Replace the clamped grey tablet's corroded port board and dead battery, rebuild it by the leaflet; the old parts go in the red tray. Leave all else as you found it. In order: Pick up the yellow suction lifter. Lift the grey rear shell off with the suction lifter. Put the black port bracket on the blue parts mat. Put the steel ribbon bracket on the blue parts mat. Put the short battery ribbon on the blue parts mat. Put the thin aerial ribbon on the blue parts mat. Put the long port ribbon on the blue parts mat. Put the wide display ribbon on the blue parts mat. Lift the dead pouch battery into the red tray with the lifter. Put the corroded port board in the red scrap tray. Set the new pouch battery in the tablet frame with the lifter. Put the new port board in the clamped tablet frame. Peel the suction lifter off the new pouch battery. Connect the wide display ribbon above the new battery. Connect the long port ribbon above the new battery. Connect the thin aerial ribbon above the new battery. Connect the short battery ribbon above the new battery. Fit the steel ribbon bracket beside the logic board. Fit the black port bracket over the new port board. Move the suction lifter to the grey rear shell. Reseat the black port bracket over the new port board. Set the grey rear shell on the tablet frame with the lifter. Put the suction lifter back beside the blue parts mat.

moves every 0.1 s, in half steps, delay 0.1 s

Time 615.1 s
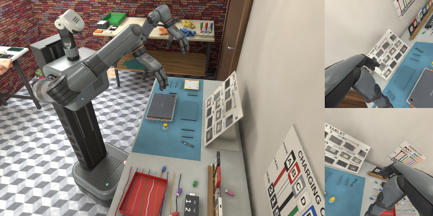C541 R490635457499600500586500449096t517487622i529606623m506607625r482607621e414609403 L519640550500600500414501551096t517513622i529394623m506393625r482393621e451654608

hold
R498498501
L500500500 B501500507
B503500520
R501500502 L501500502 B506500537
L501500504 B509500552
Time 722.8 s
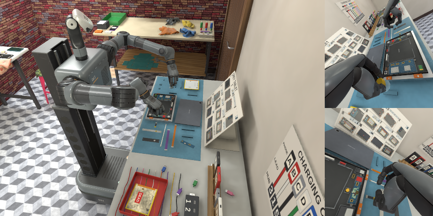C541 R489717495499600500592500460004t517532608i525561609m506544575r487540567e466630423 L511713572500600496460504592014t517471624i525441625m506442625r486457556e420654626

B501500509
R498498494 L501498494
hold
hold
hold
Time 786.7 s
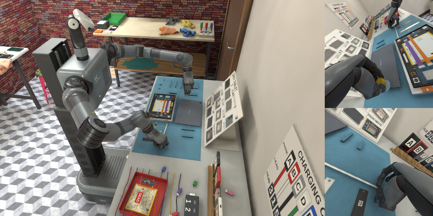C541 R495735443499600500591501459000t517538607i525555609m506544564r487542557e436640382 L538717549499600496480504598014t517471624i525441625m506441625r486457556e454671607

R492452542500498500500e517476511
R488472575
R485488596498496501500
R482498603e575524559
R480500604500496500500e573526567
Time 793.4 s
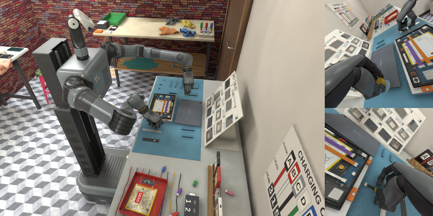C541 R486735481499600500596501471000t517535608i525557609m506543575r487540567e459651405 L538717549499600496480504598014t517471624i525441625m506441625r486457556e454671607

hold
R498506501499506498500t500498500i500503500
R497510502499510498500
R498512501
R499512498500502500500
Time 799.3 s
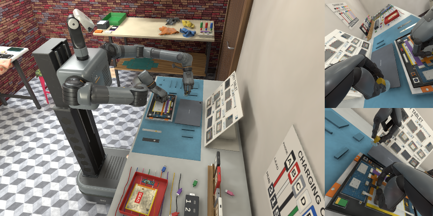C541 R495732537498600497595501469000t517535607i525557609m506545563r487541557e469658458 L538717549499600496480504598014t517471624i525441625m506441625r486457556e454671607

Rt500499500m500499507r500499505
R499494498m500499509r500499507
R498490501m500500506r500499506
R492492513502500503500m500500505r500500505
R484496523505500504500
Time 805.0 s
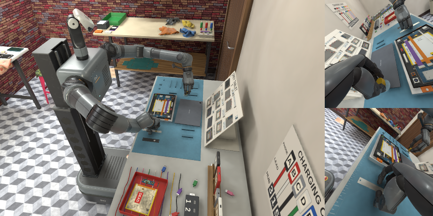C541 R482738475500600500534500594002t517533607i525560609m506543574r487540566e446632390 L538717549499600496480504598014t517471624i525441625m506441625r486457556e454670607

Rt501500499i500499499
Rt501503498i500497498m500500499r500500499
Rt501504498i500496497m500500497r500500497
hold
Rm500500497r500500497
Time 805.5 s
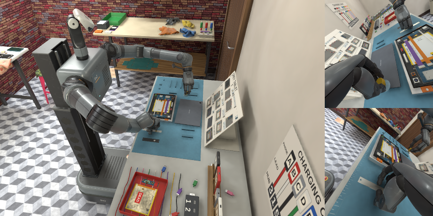C541 R482738475500600500534500594002t517533607i525559609m506543572r487540564e446632390 L538717549499600496480504598014t517471624i525441625m506441625r486457556e454671607

Rm500500497r500500497
Rm500500497
Rm500500497r500500497
R500500500
R500498500m500500497r500500497
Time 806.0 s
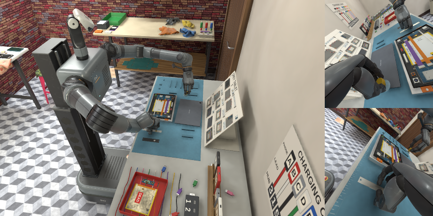C541 R482738475500600500534500594002t517533607i525559609m506543568r487540560e446632390 L538717549499600496480504598014t517471624i525441625m506441625r486457556e454670607

R500492500
R500486500
R500470500t501505498m500501498r500501499
R499448503
R505444526
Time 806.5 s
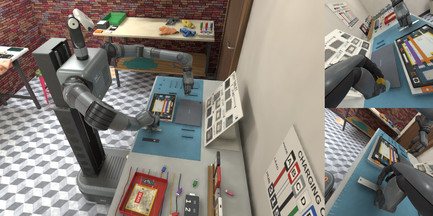C541 R482731475500600500534499594002t517533608i525559609m506544565r487541558e445625391 L538717549499600496480504598014t517471624i525441625m506441625r486457556e454670607

R515462562m500501499r500501499
R524484590
R527496602498498501500
R525498603500498500500e561510577
R525498603502498499500
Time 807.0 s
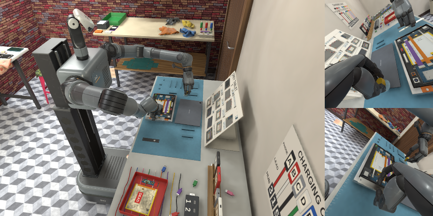C541 R487726498499600499533501594003t517533608i525559609m506545564r487542557e459623408 L538717549499600496480504598014t517471624i525441625m506441625r486457556e454670607

R524498602
R524498602
R525500603502498499500
R527500602
R527498602
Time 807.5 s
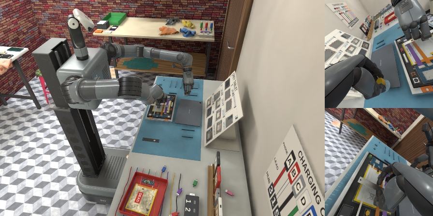C541 R494726526499600500532500595003t517533608i525559609m506545564r487542557e469624433 L538717549499600496480504598014t517471624i525441625m506441625r486457556e454670607

R525498599
R520506585
R514520558501498497500
R509520532
R507510510
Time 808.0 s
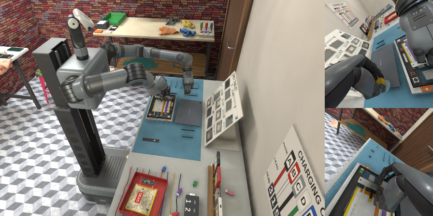C541 R499729546500600500531500595003t517533608i525559609m506545564r487542557e469626455 L538717549499600496480504598014t517471624i525441625m506441625r486457556e454670607

hold
hold
hold
hold
hold
R501500497
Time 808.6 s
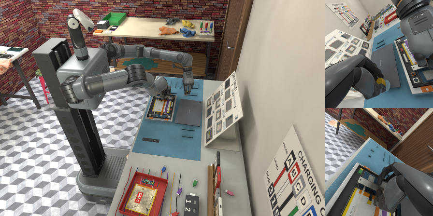C541 R499729546500600500531500595003t517533608i525559609m506545564r487542557e470627455 L538717549499600496480504598014t517471624i525441625m506441625r486457556e454670607

hold
hold
hold
R497504499499500503500
R496508498499502503500
R497508499
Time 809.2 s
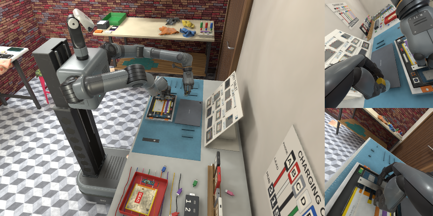C541 R499730545499600500531500595003t517533608i525559609m506545564r487542557e470627455 L538717549499600496480504598014t517471624i525441625m506441625r486457556e454670607

R500506500
hold
hold
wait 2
Rt501504498i500497499r500501500
Rt500501500i500499500r500501500
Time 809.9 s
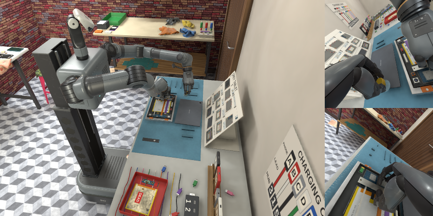C541 R499731545499600500532500595003t517533608i525559609m506545564r487542557e470628455 L538717549499600496480504598014t517471624i525441625m506441625r486457556e454670607

Rt500499500i500501500r500499500
Rt500498500r500499500
Rt500497500i500503500
Rt500496500i500504500m500499504r500499504
Rm500500506r500499505
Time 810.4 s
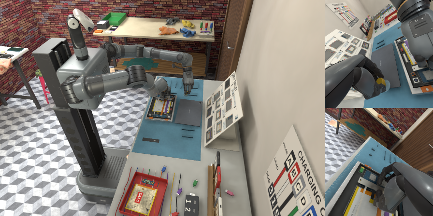C541 R499731545499600500532500595006t517531608i525561609m506545564r487542557e470628455 L538717549499600496480504598014t517471624i525441625m506441625r486457556e454670607

Rm500500506r500498506
Rm500500506r500499506
R500496500m500499505r500500505
R499490496m500499504
R501490483496498501500
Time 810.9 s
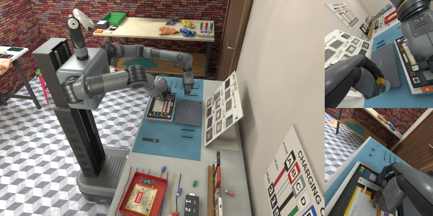C541 R499731545499600500531500595009t517529608i525564609m506544573r487540566e470627454 L538717549499600496480504598014t517471624i525441625m506441625r486457556e454670607

R501494473493498500500m500500501
R501502480
R499508491
R499516498 Lt504466486m500515492
R500520500
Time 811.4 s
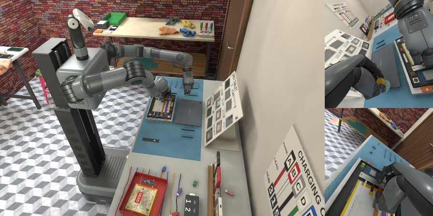C541 R499731541499600497531503595009t517528608i525564609m506544574r487541566e469625454 L538717549499600496480504598014t517471624i525441625m506441625r486457556e454670607

R499522498
R499524498i500502502
R498522497i500503503
R498518497i500504505
R498504497
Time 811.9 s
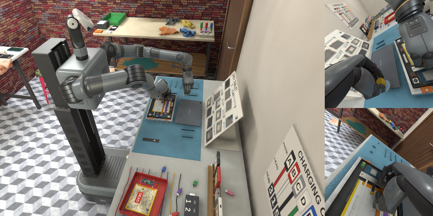C541 R499732541500600498531502595008t517529607i525562606m506544574r487541566e470627454 L538717549499600496480504598014t516471624i525441625m506441625r486457556e454670607

R497486492t501500501i500505506
R493472476
R489464454i500502501
R483476427i500498499e495476427
R479492403i500498498e494494401
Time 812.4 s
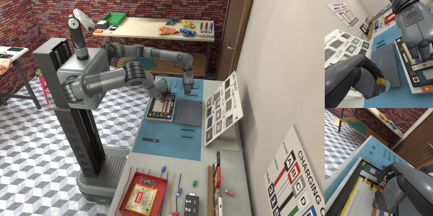C541 R498726534500600497531503595010t518529608i526566611m506544574r487541566e469620444 L538717549499600496480504598014t516471624i525441625m506441625r486457556e454671607

R480500393t500500499i500498498e488502391
R479500392503500501500e477500396
R477502393e468494404
R477502396e461492413
R477500396e456486419
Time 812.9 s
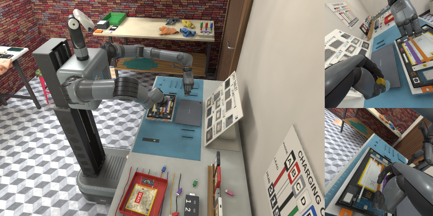C541 R492726505500600499531501595009t518529607i525564609m506544574r487541566e461621414 L538717549499600496480504598014t516471624i525441625m506441625r486457556e454671607

R475502394e450482428
R477502393501500502500e445478435
R478500395
R478500395500500500500
R480500401
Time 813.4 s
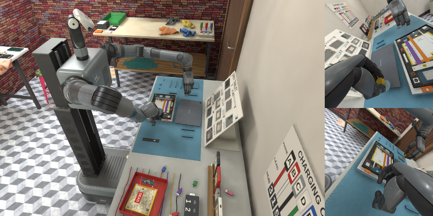C541 R486726476500600500531500595009t518529607i525564609m506544574r487541566e445615396 L538717549499600496480504598014t516471624i525441625m506441625r486457556e454671607

R489502428500500500500e460490472
R494508454e473510474
R492514462e481514479
R494510466e481512482
R493508468e481512482
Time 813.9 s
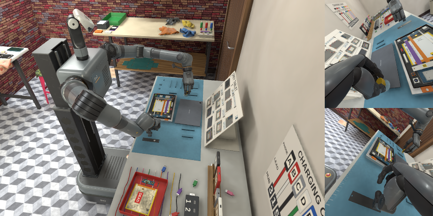C541 R483727460500600500531500595009t518529607i525564609m506544574r487541566e437617388 L538717549499600496480504598014t516471624i525441625m506441625r486457556e454671607

R495520474e490524485
R497540485 Lt506466485
R498540494
R500518500
R501504502
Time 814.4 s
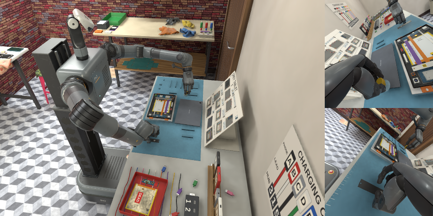C541 R482735455500600500531500595009t518529607i525564609m506544574r487541566e436623385 L538717549499600496480504598014t517471623i525441625m506441625r486457556e454671607

hold
hold
hold
R500506500501502502500t499498500i500502500
R501514502
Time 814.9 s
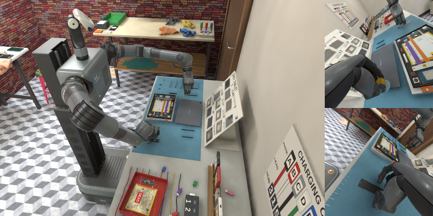C541 R482735455500600500531500595009t518529607i526564609m506544574r487541566e436624385 L538717549499600496480504598014t517471623i525441625m506441625r486457556e454670607

R501516502i500502500
R500512500
R500508500t500499500
hold
R499502498
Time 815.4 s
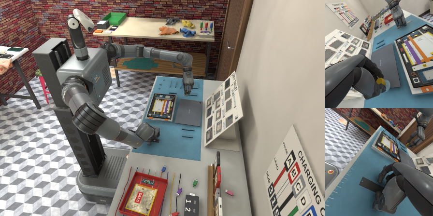C541 R482738456499600500532500595012t517526607i526566609m506544574r487541566e437627385 L538717549499600496480504598014t517471623i525441625m506441625r486457556e454670607

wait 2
Rt500504500i499496500
hold
Ri499495500
Rt501501501i500498501
Rt501500499i500498499
Rt501503499i500496498m500500497r500500497
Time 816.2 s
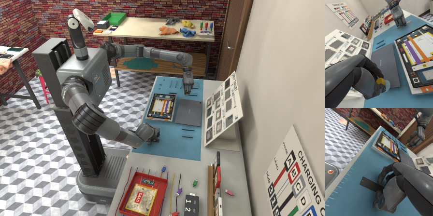C541 R482738455499600501532500595008t517529608i525563609m506544574r487541566e437627385 L538717549499600496480504598014t517471623i525441625m506441625r486457556e454671607

hold
Rt501504499i500496498m500500497
Rm500500497r500500497
Rm500500497
Rm500500497r500500497
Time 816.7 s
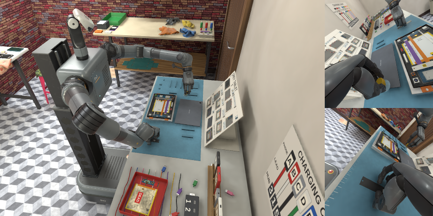C541 R482738455499600500532500595009t517528607i525563609m506544570r487541562e437627385 L538717549499600496480504598014t517471623i525441625m506441625r486457556e454671607

hold
R500498500t500504499m500500497r500500497
R500494500
R500488500
R500480500i500495498m500500497r500501498
R500472500
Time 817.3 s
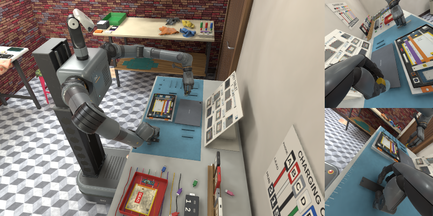C541 R482736455499600500532500595008t517528607i525563609m506544566r487541558e437624385 L538717549499600496480504598014t517471623i525441625m506441625r486457556e454671607

R500476500
R500488500t501505498m500501499r500501499
hold
hold
R502476511
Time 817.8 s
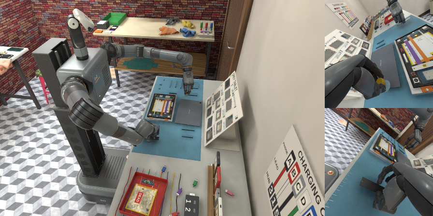C541 R482732455499600500532500595009t517528608i525562609m506545563r486542556e436621386 L538717549499600496480504598014t517471623i525441625m506441625r486457556e454671607

R507456524
R512466554
R520488581
R525498592
R524500594
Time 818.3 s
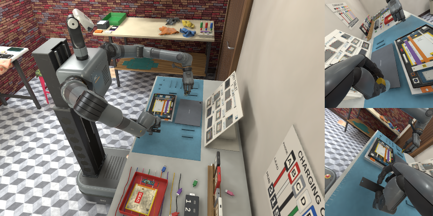C541 R485726469499600500532500595009t517528608i525562609m506545563r486542556e445617395 L538717549499600496480504598014t517471623i525441625m506441625r486457556e454670607

R521500594499502498500
R521500594
R523498593
R522502584
R516512564502500499500
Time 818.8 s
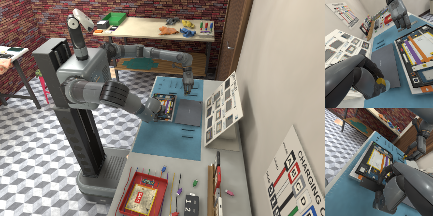C541 R491726492499600499533501594009t517528608i525562609m506545563r486542556e458618409 L538717549499600496480504598014t517471623i525441625m506441625r486457556e454670607

R508522538
R503516515
R501506502
hold
hold
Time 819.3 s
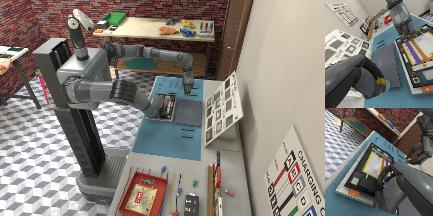C541 R493730502500600500533500594009t517528608i525562609m506545563r486542556e463622417 L538717549499600496480504598014t517471623i525441625m506441625r486457556e454670607

R499502498502500499500
R501506497
R501508497
R499506498
hold
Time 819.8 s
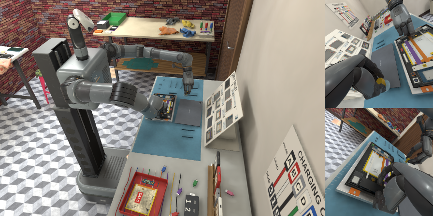C541 R493731501500600500533500594009t517528608i525563609m506545563r486542556e463624415 L538717549499600496480504598014t517471623i525441625m506441625r486457556e454671607

Ri500496498
hold
hold
R500500500t501502499i500498499
Rt500499500i500499500
Ri500501500
